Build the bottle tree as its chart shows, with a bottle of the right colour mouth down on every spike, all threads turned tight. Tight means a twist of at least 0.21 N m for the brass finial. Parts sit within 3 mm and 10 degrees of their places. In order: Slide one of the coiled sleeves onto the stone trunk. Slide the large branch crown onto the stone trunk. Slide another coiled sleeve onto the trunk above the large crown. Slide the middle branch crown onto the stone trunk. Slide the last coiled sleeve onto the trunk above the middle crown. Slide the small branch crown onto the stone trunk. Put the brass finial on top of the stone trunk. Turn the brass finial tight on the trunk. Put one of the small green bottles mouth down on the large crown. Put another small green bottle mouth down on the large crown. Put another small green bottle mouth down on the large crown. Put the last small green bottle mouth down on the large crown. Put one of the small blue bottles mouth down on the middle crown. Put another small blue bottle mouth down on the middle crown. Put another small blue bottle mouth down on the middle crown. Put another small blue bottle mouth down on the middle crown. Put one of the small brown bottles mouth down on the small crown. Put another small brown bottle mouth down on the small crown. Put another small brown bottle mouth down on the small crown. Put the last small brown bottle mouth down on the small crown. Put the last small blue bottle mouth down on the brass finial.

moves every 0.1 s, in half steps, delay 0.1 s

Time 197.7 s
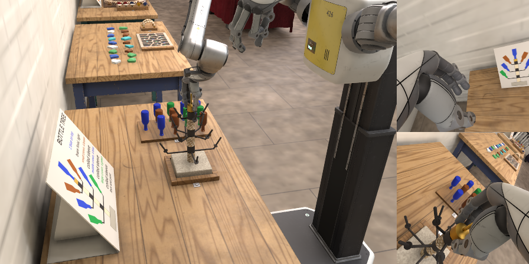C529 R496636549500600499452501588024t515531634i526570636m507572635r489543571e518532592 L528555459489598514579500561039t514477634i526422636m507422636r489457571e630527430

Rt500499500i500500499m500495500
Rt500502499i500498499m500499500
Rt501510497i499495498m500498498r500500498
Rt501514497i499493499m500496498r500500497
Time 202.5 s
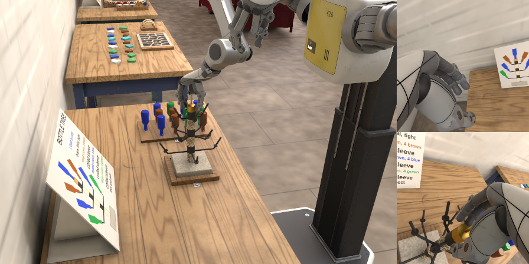C529 R496636548500600500413500549038t514524634i526578635m506579635r489544567e515529603 L528556459489598514579500561039t514477634i526422636m507422636r489457571e630527430

R503498504498396500500r500500503e483494583
R502500502498396500500
R502500502498398498500r500500501e484508597
R503498504498398498500
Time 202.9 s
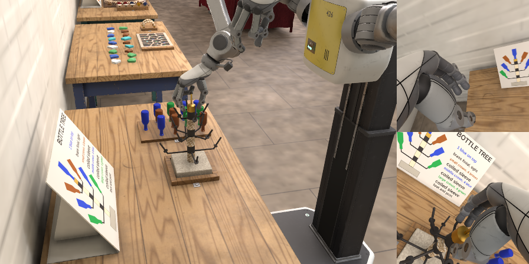C529 R496636548500600501404500473038t514524634i526578635m506578635r489543571e511527619 L528555459489598514579500561039t514477634i526422636m507422636r489457571e630527430

R503498504498396498500e492516587
R501500506496398499500
R501498504496398499500
R501498504498398498500
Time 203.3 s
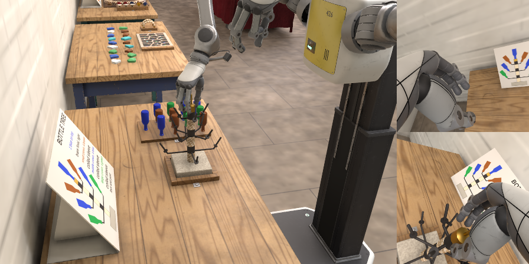C529 R496636548500600501450501413038t514524634i526578635m506578635r489544571e510529637 L528556459489598514579500561039t514477634i526422636m507422636r489457571e630527430

R501498504498398498500
R501498504498398498500e491520475
R501498504498396498500
R501500504500396498500
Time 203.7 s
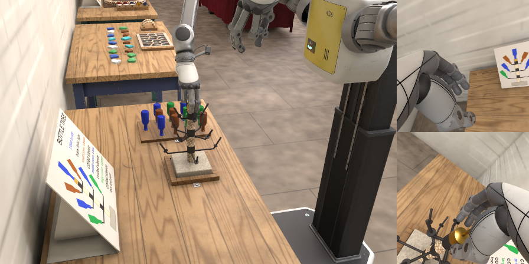C529 R497636548499600500526500403039t514523634i526578635m506578635r489544571e509531637 L528556459489598514579500561039t514477634i526422636m507422636r489457571e630527430

R503500504500398498500e487550433
R502498502500398500500e489560433
R501498504502398500500e494564426
R501498504502398500500
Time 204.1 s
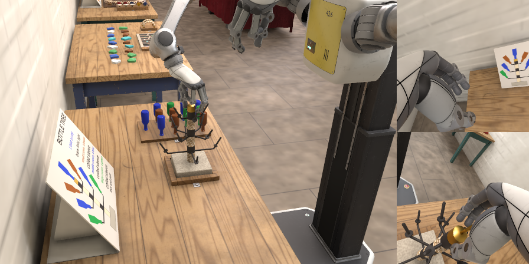C529 R497636548500600498587499450038t514523634i526578635m506578635r489544571e507539625 L528556459489599514579500561039t514477634i526422636m507422636r489457571e630527430

R503500504502398500500
R503498504502398502500
R502498502502398502500e520528413
R502498502502398502500
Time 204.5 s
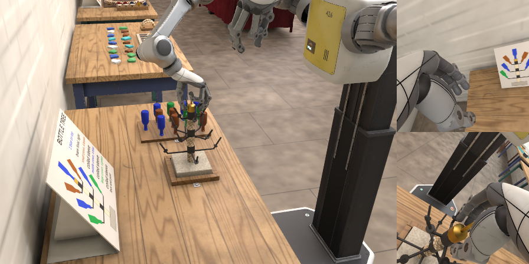C529 R497636548500600498599500516038t514523634i526578635m506578635r489544571e509547607 L528556459489599514579500561039t514477634i526422636m507422636r489457571e630527430

R503498504502398502500
R503498504503398504500
R503498504503396504500
R501496504502396502500e519474470
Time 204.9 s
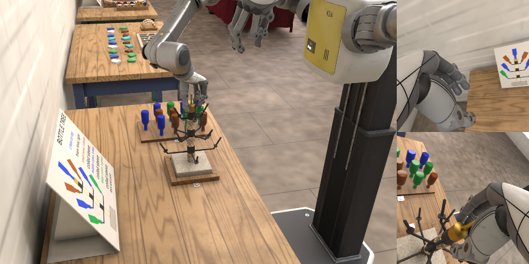C529 R497637548501600498551501586038t514523634i526578635m506578635r489544571e514546594 L528556459490599514579500561039t514477634i526422636m507422636r489457571e630527430

R501496504502398502500t500503500i500498500m500498500
R499498504500398502500t501504500i500496500m500496500
R500498502500420502500t501504500
R502496502500462502500t501504500i500496500m500496500
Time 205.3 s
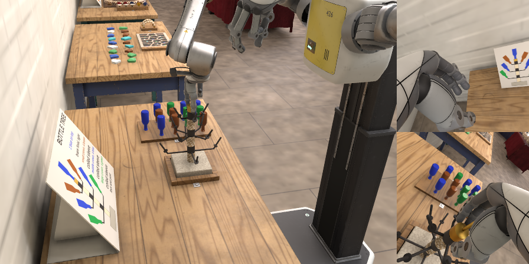C529 R496636549501600499478501597032t515526634i526575635m506576635r489544571e517537591 L528556459489598514579500561039t514477634i526422636m507422636r489457571e630527430

Ri500497500m500496500
Rt500503500i500496500
Rt500503500i500497500m500496500
Rt501503500i500496500m500496500
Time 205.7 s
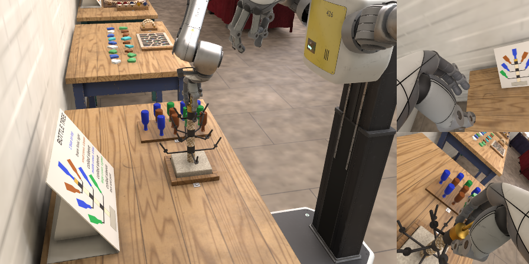C529 R496636549500600500469500595025t515530634i526571635m506571635r489544571e518534591 L528556459489598514579500561039t514477634i526422636m507422636r489457571e630527430

Rt501503500i500501500
Rt500501500i500502500m500496500
Rt500507498i499496499m500498499
Rt502522493i498487497m500491496r500500497
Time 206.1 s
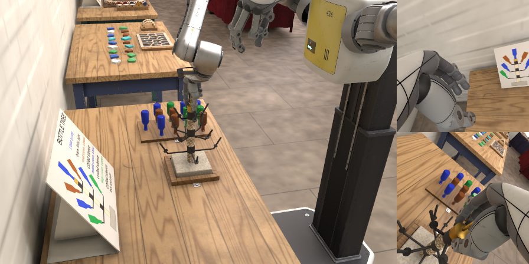C529 R496636549500600500469500595022t515532634i526572635m506568635r489544571e518534591 L528556459489598514579500561039t514477634i526422636m507422636r489457571e630527430

Rt502525491i498486496m500489495
R502498502500522500500t503529489i498485495m499487494r500500497
R502498502500564500500t503528489r500500497
R502498502500592500500t503531487i498483494m499486493r500500497
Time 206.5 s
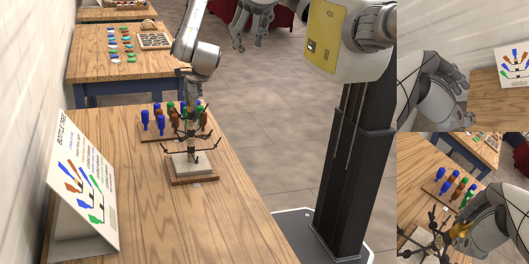C529 R497636549500600500482500598017t516534634i526569635m506567634r489544568e518535591 L528556459489598514579500561039t514477634i526422636m507422636r489457571e630527430

R502498502500600498500t504534484i497481493m500484493r500500497
R505498503498600498500t504538482i496478492m500483492r500501497
R505498503498600500500t504539480i496477491m500482491r500501497
R505498503500600500500t504539480r500501497e480538536
